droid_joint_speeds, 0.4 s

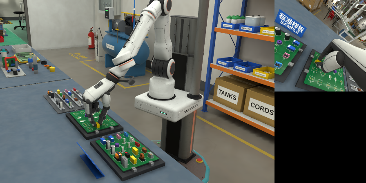R joints -10 7 123 -57 30 66, 610 41 47, 1 -1 -100, 93 -38 2, 0, tips 22 54 176, 23 80 178, 9 64 89, -14 61 80, -31 59 73. Torso joints 360. Base. Camera 1356 882 605, -72 -60 -35, -64 76 3

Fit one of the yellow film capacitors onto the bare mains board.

[0.00, -0.03, -0.03, 0.07, 0.05, -0.11, 1.00, -0.006, -0.060, 0.018, -0.009, 0.062, 0.019, 0.000, 0.000, 0.000, 0.000, 0.000, 0.000, 0.000, 0.000, 0.000, 0.001, 0.000, 0.000, 0.000]
